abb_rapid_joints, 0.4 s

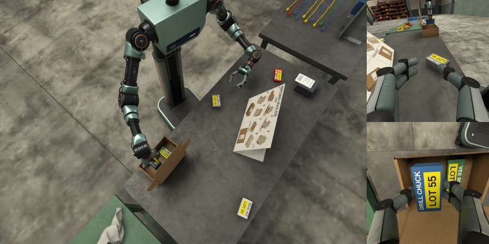R joints 25 40 71 36 -100 -117, 508 -527 938, 0 0 -100, -26 97 0, 44, tips 0 -30 145, 12 31 146, -12 31 146. L joints -13 34 89 111 -75 -19, 391 214 927, 21 -94 -27, -97 -17 -15, 40, tips 0 29 146, 12 -27 147, -12 -28 147. Torso joints 805. Base. Camera 871 -482 2093, -36 20 -91, 59 81 -6
T_ROB_R: MoveAbsJ [25.2,39.6,70.7,36.0,-99.8,-117.3], vmax, fine, tool0;
T_ROB_R: g_MoveTo 44.3;
T_ROB_R: Set_thumb [0.0,-30.1,145.1];
T_ROB_R: Set_index [11.5,31.2,146.5];
T_ROB_R: Set_middle [-11.5,31.3,146.3];
T_ROB_L: MoveAbsJ [-12.9,33.8,89.2,111.4,-75.0,-19.5], vmax, fine, tool0;
T_ROB_L: g_MoveTo 39.5;
T_ROB_L: Set_thumb [0.0,29.0,145.6];
T_ROB_L: Set_index [11.5,-27.1,146.6];
T_ROB_L: Set_middle [-11.5,-28.2,146.7];
Set_torso [804.8];
Set_base [0.0,0.0,0.0];

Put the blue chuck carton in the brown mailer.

T_ROB_R: MoveAbsJ [27.4,36.7,65.0,32.4,-96.6,-119.6], vmax, fine, tool0;
T_ROB_R: g_MoveTo 29.3;
T_ROB_R: Set_thumb [0.0,-11.1,139.1];
T_ROB_R: Set_index [11.5,15.0,142.6];
T_ROB_R: Set_middle [-11.5,14.6,142.3];
T_ROB_L: MoveAbsJ [-12.8,33.8,89.1,111.4,-75.0,-19.5], vmax, fine, tool0;
T_ROB_L: g_MoveTo 39.3;
T_ROB_L: Set_thumb [0.0,29.1,145.5];
T_ROB_L: Set_index [11.5,-27.1,146.5];
T_ROB_L: Set_middle [-11.5,-28.0,146.7];
Set_base [0.1,-0.1,0.0];
